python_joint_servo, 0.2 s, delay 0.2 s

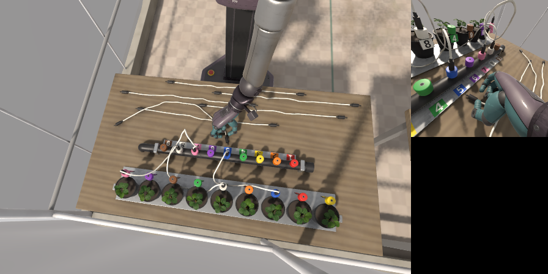R joints -15 68 -7 103 59 -31 27, 569 -12 16, 35 15 -93, 38 -92 0, 10, tips 18 29 106, 18 65 108, 6 44 74, -10 40 66, -22 39 59. Torso joints 799. Base. Camera 865 16 909, -30 -11 -95, -15 99 -7
arm.servo_j([-0.260, 1.186, -0.125, 1.791, 1.032, -0.546, 0.477])
arm.gripper.move(0.010)
arm.move_thumb(0.018, 0.029, 0.106)
arm.move_index(0.018, 0.065, 0.108)
arm.move_middle(0.006, 0.044, 0.074)
arm.move_ring(-0.010, 0.040, 0.066)
arm.move_little(-0.022, 0.039, 0.059)
torso.move(0.799)
base.move(0.000, 0.000, 0.000)

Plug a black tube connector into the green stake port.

arm.servo_j([-0.318, 1.250, -0.149, 1.705, 1.244, -0.529, 0.400])
arm.gripper.move(0.011)
arm.move_ring(-0.010, 0.040, 0.065)
